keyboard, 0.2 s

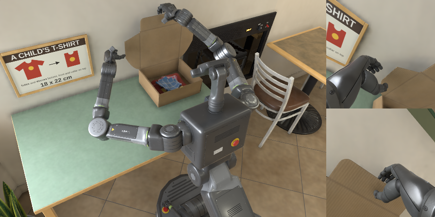R 21 711 1465, -33 76 56, -38 -65 66, 37, tips 15 21 124, 21 73 125, 4 74 125, -13 74 121, -28 77 110. L -210 850 1272, 55 30 78, 81 0 -58, 46, tips 15 -18 124, 21 -79 126, 4 -79 125, -12 -79 121, -27 -81 109. Base. Camera 1157, 3 71 70, 100 -4 0

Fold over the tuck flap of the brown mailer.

R> f2 thumb 0 -1 0 index 0 0 1 middle 0 -1 0 L> a8 r3 w2 i1 q1 l1
